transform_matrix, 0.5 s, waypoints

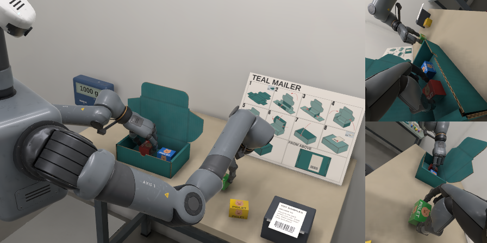R 619 -192 47, 0 -1 -100, -7 100 -1, 32, tips 16 12 123, 26 77 125, 6 44 69, -13 40 61. L 551 105 46, 42 17 -89, -46 88 -5, 29, tips 17 -15 123, 26 -77 125, 6 -44 75, -13 -40 66. Base. Camera -213 -839 801, 62 62 -48, 73 -69 5
right matrix: -0.997 -0.074 -0.004 0.619 -0.074 0.997 -0.014 -0.192 0.005 -0.014 -1.000 0.047; gripper: 0.032; thumb: 0.016 0.012 0.123; index: 0.026 0.077 0.125; middle: 0.006 0.044 0.069; ring: -0.013 0.040 0.061
left matrix: -0.779 -0.464 0.423 0.551 -0.433 0.885 0.173 0.105 -0.454 -0.049 -0.890 0.046; gripper: 0.029; thumb: 0.017 -0.015 0.123; index: 0.026 -0.077 0.125; middle: 0.006 -0.044 0.075; ring: -0.013 -0.040 0.066
base: 0.000 0.000 0.000

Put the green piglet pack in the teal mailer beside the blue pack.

right matrix: -0.997 -0.074 -0.003 0.619 -0.074 0.997 -0.014 -0.191 0.004 -0.014 -1.000 0.106; gripper: 0.017; thumb: 0.018 0.021 0.123; index: 0.025 0.067 0.124; middle: 0.006 0.045 0.064; ring: -0.013 0.041 0.057
left matrix: -0.778 -0.464 0.423 0.545 -0.433 0.885 0.173 0.102 -0.455 -0.049 -0.889 0.123
